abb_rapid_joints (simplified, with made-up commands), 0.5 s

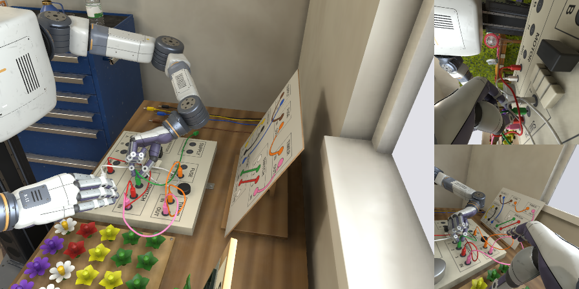R joints 15 64 -7 120 108 -52 -15, 463 -207 187, 4 56 -83, 67 60 44, 96, tips 15 -12 123, 21 106 124, 4 106 125, -13 107 122, -28 104 102. L joints 71 35 -86 90 139 -73 -142, 439 8 74, 1 -73 -69, 97 18 -17, 0, tips 15 -38 123, 17 -56 124, 7 -44 70, -10 -41 62, -21 -39 57. Torso joints 616. Base. Camera 850 -546 661, -26 76 -60, 94 34 2
T_ROB_R: MoveAbsJ [14.6,64.3,-7.2,119.6,108.0,-51.7,-14.8], v10, fine, tool0;
T_ROB_R: g_MoveTo 96.0;
T_ROB_R: Set_thumb [14.9,-12.1,123.1];
T_ROB_R: Set_index [21.1,105.7,124.2];
T_ROB_R: Set_middle [4.0,106.4,125.3];
T_ROB_R: Set_ring [-12.5,106.7,121.6];
T_ROB_R: Set_little [-28.1,104.4,102.2];
T_ROB_L: MoveAbsJ [71.3,35.4,-86.2,89.9,139.2,-73.4,-141.9], v10, fine, tool0;
T_ROB_L: g_MoveTo 0.0;
T_ROB_L: Set_thumb [15.4,-38.3,123.2];
T_ROB_L: Set_index [16.6,-55.7,124.2];
T_ROB_L: Set_middle [6.7,-43.7,70.3];
T_ROB_L: Set_ring [-9.8,-40.7,62.3];
T_ROB_L: Set_little [-20.9,-39.3,56.9];
Set_torso [616.4];
Set_base [0.0,0.0,0.0];

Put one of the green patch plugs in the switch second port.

T_ROB_R: MoveAbsJ [14.7,64.2,-7.3,119.5,108.0,-51.8,-14.8], v10, fine, tool0;
T_ROB_R: Set_thumb [14.9,-12.0,123.1];
T_ROB_R: Set_index [21.1,105.6,124.2];
T_ROB_R: Set_ring [-12.6,106.7,121.6];
T_ROB_L: MoveAbsJ [70.8,35.1,-86.2,89.1,138.9,-73.6,-142.5], v10, fine, tool0;
T_ROB_L: Set_thumb [16.7,-47.7,119.9];
T_ROB_L: Set_index [18.2,-46.8,121.2];
T_ROB_L: Set_middle [6.7,-43.8,64.5];
T_ROB_L: Set_ring [-9.7,-41.6,57.4];
T_ROB_L: Set_little [-21.1,-40.3,52.4];
